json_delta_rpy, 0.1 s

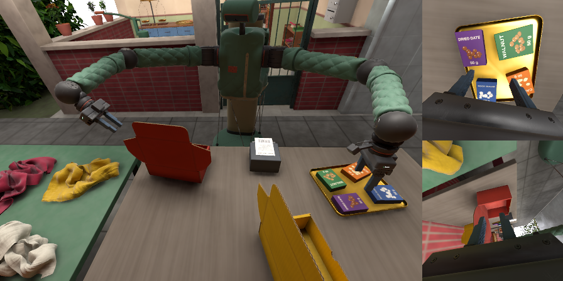R 939 -400 196, -2 71 -70, -100 -2 0, 30. L 925 545 86, 4 2 -100, -100 -2 -4, 78. Base. Camera 1466 176 635, -74 -23 -63, -25 97 -6

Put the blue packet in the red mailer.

{"right": {"position": {"x": 0.4, "y": -0.1, "z": -0.4}}, "left": {"position": {"x": 1.0, "y": 21.3, "z": -2.0}, "rotation": {"roll": -0.5, "pitch": 0.7, "yaw": 3.4}}}
